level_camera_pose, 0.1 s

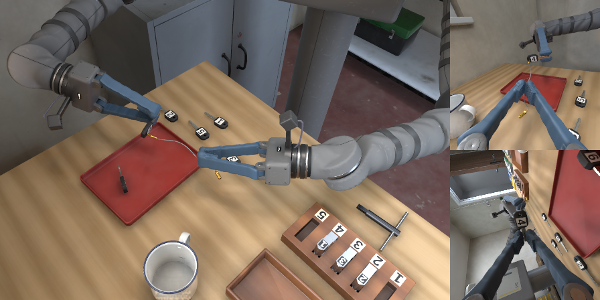R -127 559 531, 94 24 -25, -22 97 11, 6. L -21 584 443, -98 14 14, 18 34 92, 0. Camera 1586, 2 78 62, 100 -3 0
R468640383594524475478597511006 L495646361402514514518534592000

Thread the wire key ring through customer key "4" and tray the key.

R468640383594524475478597511000 L494646361402514514518534592000
